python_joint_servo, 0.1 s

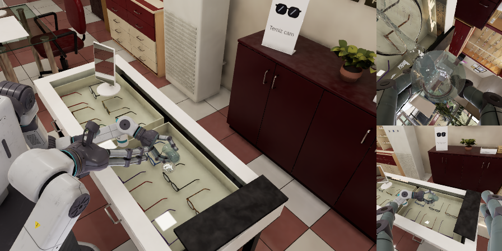R joints 84 37 -43 100 -81 69 -99, 519 -2 596, 30 84 -45, 94 -35 -3, 126, tips 0 -75 146, 12 74 147, -12 74 147. L joints -3 8 27 107 -121 51 -22, 579 379 160, 90 -22 -37, 44 39 81, 37, tips 0 26 145, 12 -25 146, -12 -31 146. Torso joints 271. Camera 747 -497 1130, -8 74 -67, 99 13 2
right.servo_j([1.469, 0.651, -0.746, 1.745, -1.413, 1.203, -1.722])
right.gripper.move(0.126)
right.move_thumb(0.000, -0.075, 0.146)
right.move_index(0.012, 0.074, 0.147)
right.move_middle(-0.012, 0.074, 0.147)
left.servo_j([-0.051, 0.144, 0.477, 1.868, -2.115, 0.884, -0.377])
left.gripper.move(0.037)
left.move_thumb(0.000, 0.026, 0.145)
left.move_index(0.012, -0.025, 0.146)
left.move_middle(-0.012, -0.031, 0.146)
torso.move(0.271)

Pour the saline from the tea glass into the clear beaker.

left.servo_j([-0.069, 0.064, 0.504, 1.846, -1.990, 0.789, -0.450])
left.gripper.move(0.022)
left.move_thumb(0.000, 0.008, 0.139)
left.move_index(0.012, -0.011, 0.142)
left.move_middle(-0.012, -0.018, 0.143)
